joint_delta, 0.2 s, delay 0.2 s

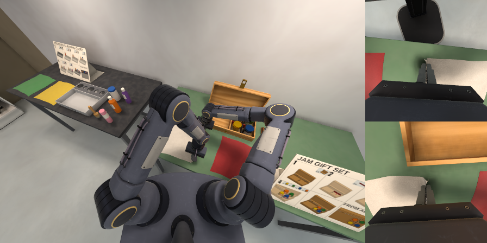R joints 29 69 47 96 -81 62 -102, 491 -144 34, 1 3 -100, -36 -93 -4, 2. L joints -46 67 -5 103 -12 36 36, 291 -67 36, -18 11 -98, 36 93 4, 2. Torso joints 585. Base. Head 0 55. Camera 45 -2 788, 57 0 -82, 0 -100 0

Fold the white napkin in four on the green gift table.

R478489517493522522505498 L510459497523496516488498 B500500500
